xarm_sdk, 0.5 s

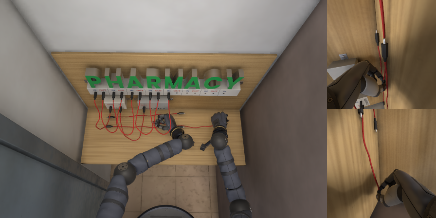R 648 -283 38, 30 -62 -73, 90 44 0, 2, tips 13 34 124, 16 56 126, 7 45 63, -10 43 56, -22 41 51. L 644 58 11, 15 81 -57, -99 14 -6, 0, tips 14 -36 124, 16 -59 125, 6 -43 73, -10 -40 65, -21 -39 59. Base. Camera 190 21 1287, 39 1 -92, 2 -100 0
right.set_servo_cartesian([647.5, -282.9, 37.8, -179.8, 43.2, 116.0])
right.set_gripper_position(14)
right.move_thumb(13.2, 33.8, 124.5)
right.move_index(16.1, 55.9, 126.4)
right.move_middle(6.5, 44.9, 62.9)
right.move_ring(-9.9, 43.3, 55.9)
right.move_little(-21.9, 41.4, 50.8)
left.set_servo_cartesian([643.6, 58.1, 11.0, -174.1, 55.1, -93.4])
left.set_gripper_position(0)
left.move_thumb(13.9, -36.5, 124.3)
left.move_index(15.7, -59.0, 124.9)
left.move_middle(6.2, -43.3, 73.0)
left.move_ring(-9.7, -40.0, 64.7)
left.move_little(-21.5, -38.8, 58.7)
base.move(0.0, 0.0, 0.0)

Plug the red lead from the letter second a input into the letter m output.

right.set_servo_cartesian([647.6, -283.0, 37.8, -179.8, 43.2, 116.0])
right.set_gripper_position(0)
right.move_thumb(14.2, 43.7, 121.6)
right.move_index(17.7, 45.6, 123.1)
right.move_middle(6.4, 44.2, 63.3)
right.move_ring(-10.1, 43.1, 55.6)
right.move_little(-21.4, 41.2, 50.9)
left.set_servo_cartesian([643.8, 58.0, 10.7, -174.1, 55.1, -93.4])
left.set_gripper_position(1)
left.move_thumb(15.9, -42.5, 122.3)
left.move_index(16.7, -54.0, 123.9)
left.move_middle(6.3, -43.4, 67.3)
left.move_ring(-9.6, -40.9, 60.0)
left.move_little(-20.8, -39.8, 54.3)
